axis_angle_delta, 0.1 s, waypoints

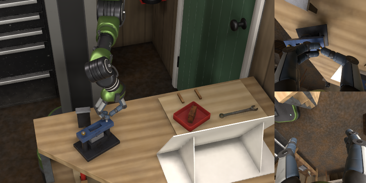R 662 -198 184, 0 0 -100, 100 0 0, 126, tips 0 -75 146, 12 74 147, -12 74 147. L 536 249 118, 10 -17 -98, -48 85 -20, 1, tips 0 10 129, 12 -8 131, -12 -9 131. Base. Camera 1667 448 1285, -74 -6 -67, -8 100 0

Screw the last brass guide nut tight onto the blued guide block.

right position: -0.1 0.0 0.0; rotation: 0.13 -0.99 -0.01 0.1
left position: 0.5 -0.5 -0.3; rotation: -0.63 0.13 0.77 1.1; gripper: 0.1; thumb: 0.0 0.0 0.0; index: 0.0 0.1 -0.1; middle: 0.0 0.1 -0.1
base: 0.0 0.0 0.0
